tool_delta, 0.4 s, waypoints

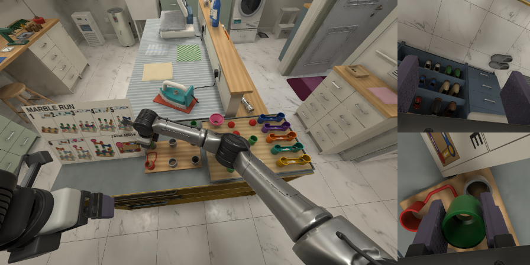R -243 556 301, -29 96 4, 15 1 99, 38. L -238 318 0, 0 100 0, 95 0 31, 94. Base. Head -18 57. Camera 657, 0 84 54, 100 0 0

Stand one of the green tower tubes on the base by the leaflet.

R504517520499501501490 L500500500 B500500500
